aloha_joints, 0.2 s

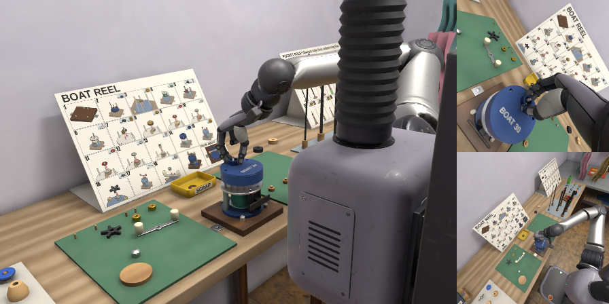R joints 149 67 50 137 -94 -63 57, 405 -128 124, -1 1 -100, 97 22 -1, 16, tips 12 25 104, 20 53 105, 5 53 105, -8 36 47. Torso joints 598. Base. Camera -158 409 429, 69 -64 -35, -69 -72 -5
[2.606, 1.166, 0.869, 2.391, -1.639, -1.105, 0.993, 0.19, 0.012, 0.025, 0.104, 0.020, 0.053, 0.105, 0.005, 0.053, 0.105, -0.008, 0.036, 0.047, 0.598, 0.000, 0.000, 0.000]

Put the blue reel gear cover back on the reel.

[2.604, 1.170, 0.866, 2.389, -1.641, -1.104, 0.988, 0.01, 0.012, 0.039, 0.100, 0.019, 0.046, 0.103, 0.005, 0.047, 0.103, -0.008, 0.036, 0.047, 0.598, 0.000, 0.000, 0.000]
